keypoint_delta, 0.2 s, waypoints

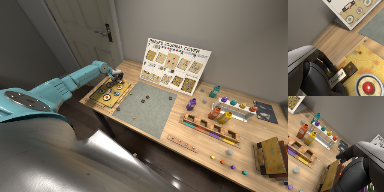R 446 369 40, 0 100 0, 56 0 83, 96, tips 15 -12 123, 21 106 124, 4 106 125. L -192 577 610, 0 100 0, -48 0 -88, 19, tips 17 -23 107, 17 -70 108, 6 -44 74. Base. Head 34 51. Camera 599, 0 78 63, 100 0 0

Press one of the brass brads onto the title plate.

R500500500500501500500500500 L501485499502500504498500496t500500500i500500500m500500500
